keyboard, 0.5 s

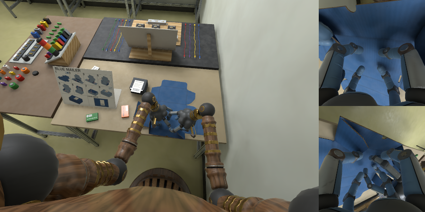R 100 931 400, -53 84 10, -71 -51 49, 75, tips 0 -47 179, 47 0 179, 0 47 179, -48 0 179. L 37 993 449, 35 93 -7, -77 25 -59, 63, tips 0 37 174, 45 0 178, 0 -45 178, -37 0 175. Base. Camera 1019, 0 87 50, 100 0 0

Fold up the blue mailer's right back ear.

R> d32 r46 w22 e1 l1 L> z9
